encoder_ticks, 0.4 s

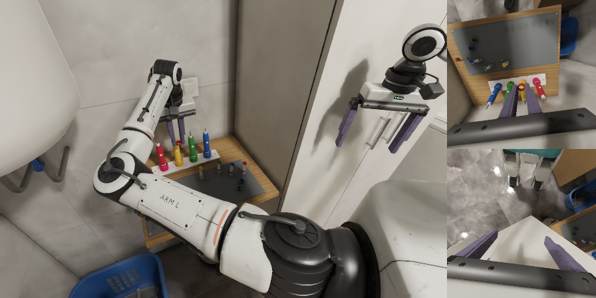R joints 122 8 -100 79 122 -91 68, 440 7 270, 0 0 -100, 0 100 0, 128. L joints 75 77 -54 79 77 -102 34, 457 582 183, 14 9 -99, -59 81 -1, 20. Torso joints 387. Base. Camera -83 301 631, 75 16 -64, 21 -98 0
3440,2139,907,2945,3439,1007,2825,128,2907,2919,1430,2945,2924,885,2439,20,387,0,0,2048

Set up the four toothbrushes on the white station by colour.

3440,2140,907,2945,3439,1007,2825,128,2997,2835,1410,2649,2821,904,2216,12,387,0,0,2048
